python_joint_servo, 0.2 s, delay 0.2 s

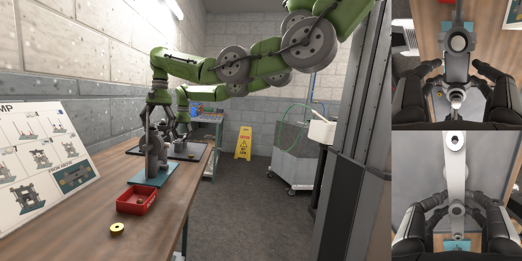R joints 23 18 42 29 145 108 -56, 561 -403 70, 0 0 -100, -100 4 0, 24, tips 18 -20 146, 18 20 146, -18 20 146, -18 -20 146. L joints -29 31 35 36 129 131 -22, 578 -57 180, 0 6 -100, 100 -3 0, 56, tips 19 36 146, 18 -36 146, -18 -36 147, -18 36 146. Torso joints 842. Base. Camera 334 649 318, 14 -97 -18, -99 -15 6
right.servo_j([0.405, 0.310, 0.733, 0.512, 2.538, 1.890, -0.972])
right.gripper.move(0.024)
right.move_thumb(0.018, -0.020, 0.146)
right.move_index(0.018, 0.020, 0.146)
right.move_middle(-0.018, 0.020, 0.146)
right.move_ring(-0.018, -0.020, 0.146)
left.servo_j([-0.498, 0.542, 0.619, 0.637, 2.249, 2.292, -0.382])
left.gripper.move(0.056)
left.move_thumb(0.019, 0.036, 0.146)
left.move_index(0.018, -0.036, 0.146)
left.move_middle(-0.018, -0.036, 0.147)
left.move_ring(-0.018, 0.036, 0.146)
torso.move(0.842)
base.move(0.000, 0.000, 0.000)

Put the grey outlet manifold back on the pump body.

right.servo_j([0.385, 0.248, 0.938, 0.527, 2.417, 2.114, -1.072])
right.gripper.move(0.008)
right.move_thumb(0.018, 0.008, 0.132)
right.move_index(0.018, -0.019, 0.124)
right.move_middle(-0.018, -0.019, 0.124)
right.move_ring(-0.018, 0.020, 0.124)
left.servo_j([-0.485, 0.557, 0.907, 0.483, 2.029, 2.586, -0.621])
left.gripper.move(0.059)
left.move_thumb(0.018, 0.038, 0.147)
left.move_index(0.018, -0.038, 0.147)
left.move_middle(-0.018, -0.038, 0.147)
left.move_ring(-0.018, 0.037, 0.146)
